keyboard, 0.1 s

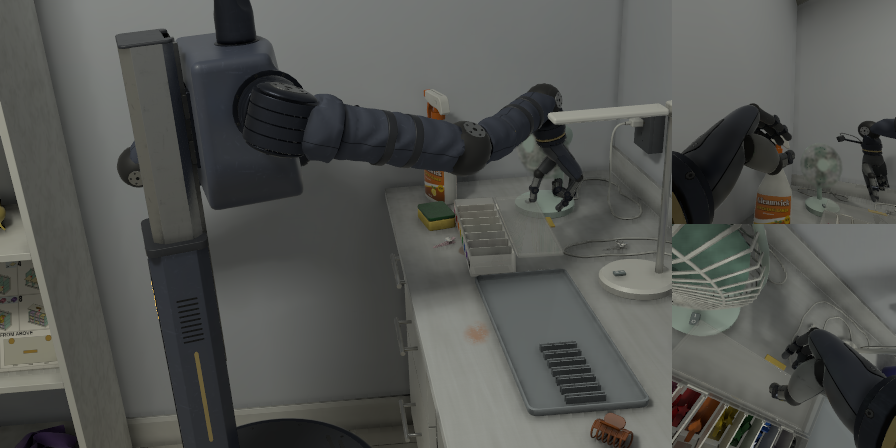R 395 661 1585, -40 91 1, 91 40 -2, 28, tips 15 17 124, 15 76 125, 6 44 75, -9 40 66, -21 39 60. L 28 521 1758, 98 13 -16, -20 86 -48, 15, tips 15 -32 124, 21 -62 125, 4 -62 125, -13 -62 121, -28 -64 109. Base. Camera 753, -3 39 92, 100 8 0

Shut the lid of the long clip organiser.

R> f12 s1
